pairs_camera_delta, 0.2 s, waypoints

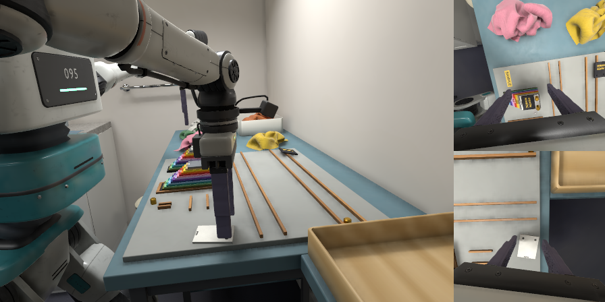R -1 124 505, 7 96 26, -8 26 -96, 68. L -84 -106 953, 6 97 25, 99 -8 7, 96. Base. Camera 294, -7 -96 -26

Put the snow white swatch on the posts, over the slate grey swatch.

R: position x=+1 y=+19 z=+6 rotation rx=+0.0 ry=-0.1 rz=-0.1 | L: position x=+0 y=+0 z=+0 rotation rx=-0.3 ry=+0.2 rz=-0.5 | base forward=+0 left=+0 turn_left=+0.0
